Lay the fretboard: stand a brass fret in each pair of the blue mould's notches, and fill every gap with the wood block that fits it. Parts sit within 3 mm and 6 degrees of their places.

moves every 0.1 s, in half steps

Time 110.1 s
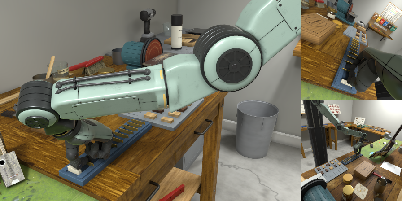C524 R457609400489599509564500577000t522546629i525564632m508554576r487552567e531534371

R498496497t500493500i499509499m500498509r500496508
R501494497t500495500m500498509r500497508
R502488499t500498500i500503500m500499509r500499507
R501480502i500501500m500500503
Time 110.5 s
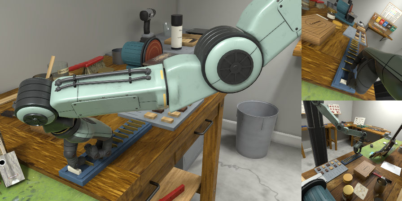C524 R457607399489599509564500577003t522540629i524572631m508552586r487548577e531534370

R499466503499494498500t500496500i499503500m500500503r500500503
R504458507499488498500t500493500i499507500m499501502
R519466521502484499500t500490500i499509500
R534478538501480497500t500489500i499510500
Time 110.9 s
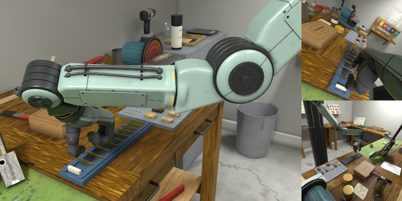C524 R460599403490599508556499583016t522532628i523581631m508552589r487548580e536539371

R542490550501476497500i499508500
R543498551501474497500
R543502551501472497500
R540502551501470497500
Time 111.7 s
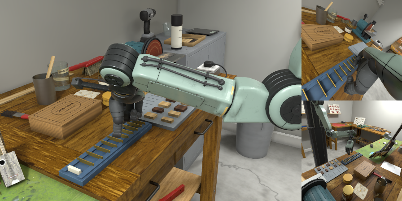C524 R478598425491600503512498599025t522526628i522587631m507553589r487548580e566558379

R542502550502464496500
R540502551501462497500
R540500551501464497500
R542500550502464499500
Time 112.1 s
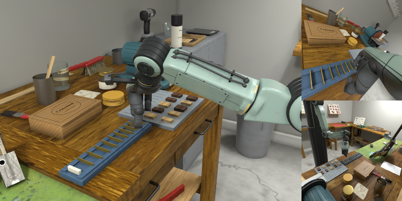C524 R488598436493600501483498598025t522526628i522587631m507553589r487548580e579562381

R543500551502462499500
R542500550502464496500
R542500550502464496500
R540502551501464497500
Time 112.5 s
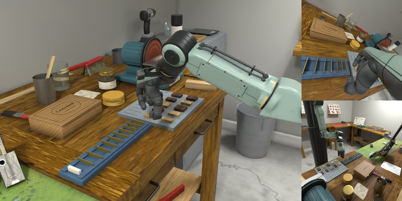C524 R497598447495600500455498589025t522526628i522587631m507553589r487548580e589564381

R540502551501466497500
R540500551502466499500
R542500550502468499500
R542500550501470497500
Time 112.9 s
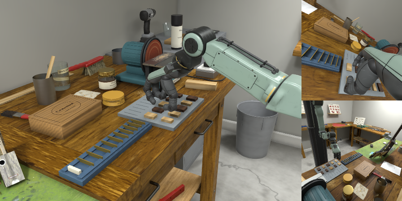C524 R506598459497600500434498575025t522526628i522587631m507553589r487548580e593564383

R542500550501472497500
R542500550501472497500
R540500551501474497500
R540500551501478497500
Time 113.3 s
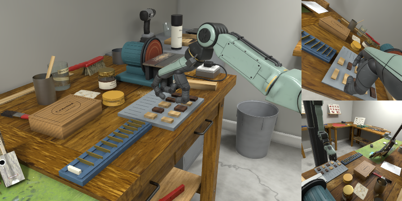C524 R515598468499600500421499561025t522526628i522587631m507553589r487548580e593564388

R542502550501482497500
R540506546501486497500
R529524534
R518540524500498500500
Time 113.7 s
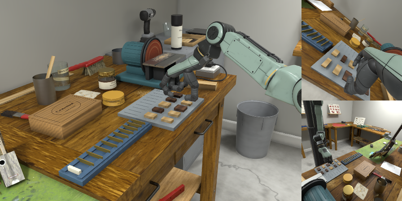C524 R523602479500600499415500552025t522526628i522587631m507553589r487548580e593563394

R509540511
R503528501
R501516497
R500508500
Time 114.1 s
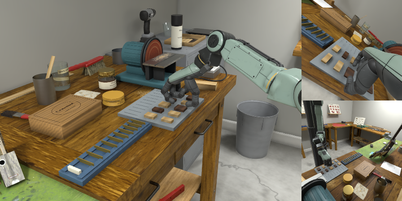C524 R524608480500600499415500552025t522526628i522587631m507553589r487548580e594563394

hold
hold
R500500500
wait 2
R500506500
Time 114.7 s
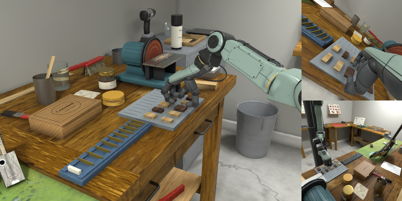C524 R524608480500600500415500552025t522526628i522587631m507553589r487548580e594563394

R502512499
R501512497
R499508498
R500504500
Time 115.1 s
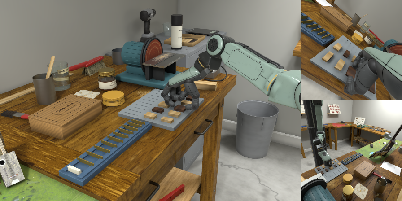C524 R524611479500600500415500552025t522526628i522587631m507553589r487548580e594563393

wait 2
Rt500501500i500498500
Rt500505500i500494500
Rt500508500i501491500
Rt500510500i501495500
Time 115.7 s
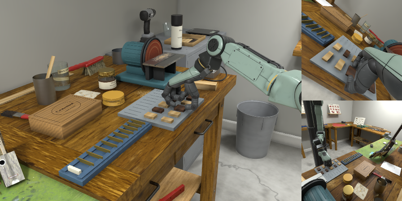C524 R524611479500600500415500552019t522530629i523582631m507553589r487548580e594563393

Rt500501500i500499499
Rt501500498i501496497m500500499r500500499
Rt501503497i501492496m501500496r500500496
Rt501506497i501491497
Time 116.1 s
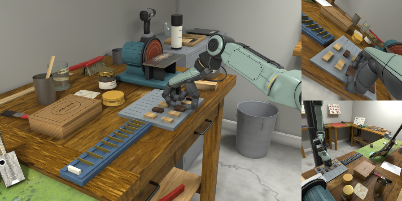C524 R524611480500600500415500552019t522530628i523581630m508553588r487548578e594563393

Rm500500496r500500496
Rt500508497i501490497m500500496r500500497
Rm500500496r500500497
Rm500500496r500501497
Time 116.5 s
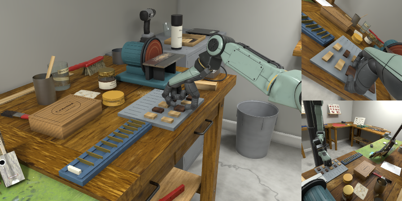C524 R524611479500600500415500552018t523530629i523581631m508553583r487549574e594563393

R500500500
R500492500m500500496r500501497
R499480498
R494468494i502490496m500501497r500501497
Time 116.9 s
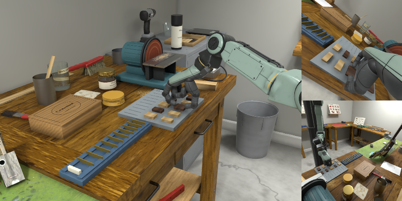C524 R524608479500600500415500552018t523530629i523581631m508553578r487550570e594563393

R488462486
R466472462
R445486437498500501500r500501499
R437496426
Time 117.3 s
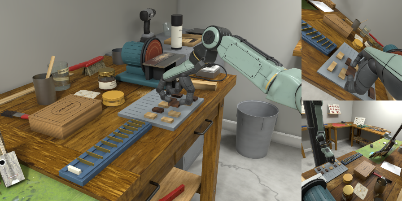C524 R517603471500600499415500552019t522530629i523581631m508554576r487551568e593563390

R436500424498500501500
R435500427497500502500
R436500428
R438500427498500504500
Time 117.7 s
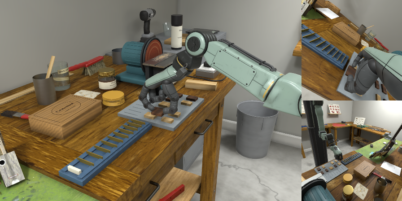C524 R504602457499600498415500553019t523530629i523581631m508554576r487551567e592564386

R437500426496500505500
R436500424
R435500427497498502500
R436500428497498502500
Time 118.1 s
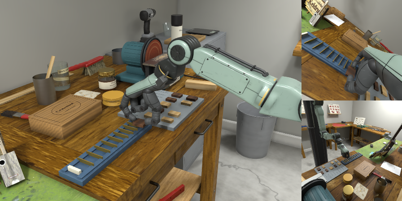C524 R490603440498600496415500553019t523530629i523581631m508554576r487551567e589564383

R436500428497500502500
R437498426497500502500
R437500426498500504500
R437500426498500504500
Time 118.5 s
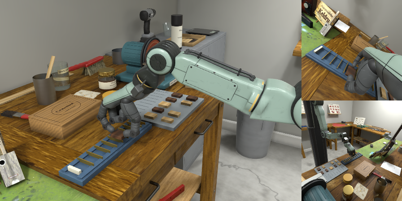C524 R474603421496600494415500553019t523530629i523581631m508554576r487551567e582563382

R437500426
R435498427497500502500
R437498430
R446500439
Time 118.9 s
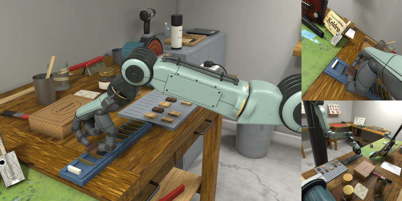C524 R459603405496600493415500553019t523530629i523581631m508554576r487551567e573560380

R458504450
R475508468
R489512485
R495512496
